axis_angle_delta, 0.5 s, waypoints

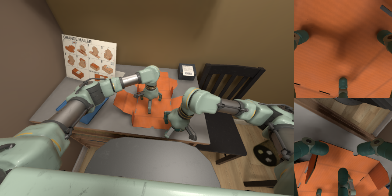R 331 -84 75, -4 24 -97, 0 97 24, 48, tips 0 -32 133, 27 16 133, -28 16 132. L 521 22 17, 0 0 -100, 50 86 -1, 118, tips 0 67 147, 58 -33 146, -58 -33 146. Base. Head 5 52. Camera 96 6 615, 61 5 -79, 9 -100 0

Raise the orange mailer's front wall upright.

right position: 1.5 0.9 -4.3; rotation: -0.77 0.63 -0.04 0.5; gripper: 4.9; thumb: 0.0 0.0 0.0; index: 0.0 0.0 0.0; middle: 0.0 0.0 0.0
left position: -0.1 0.1 -1.4; rotation: -0.80 -0.28 0.54 0.4; gripper: 10.3; thumb: 0.0 -0.2 0.1; index: -0.7 -0.2 0.2; middle: 0.3 0.2 0.2
base: 0.0 0.0 0.0
head: 0.1 0.0
